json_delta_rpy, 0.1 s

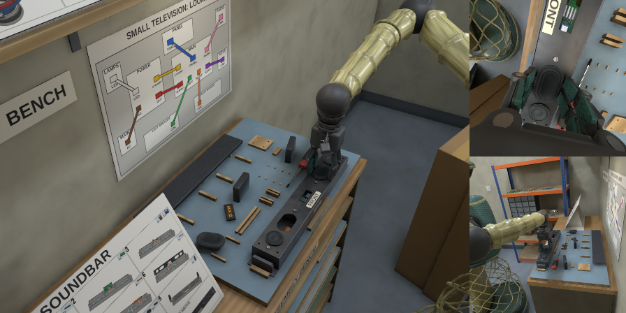R 560 -258 89, -1 0 -100, 93 -38 -1, 54. Base. Camera 631 727 897, 15 -77 -62, -98 -18 -1

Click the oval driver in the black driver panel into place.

{"arm": {"position": {"x": -0.4, "y": 0.6, "z": 4.8}, "grip": 0.55}}
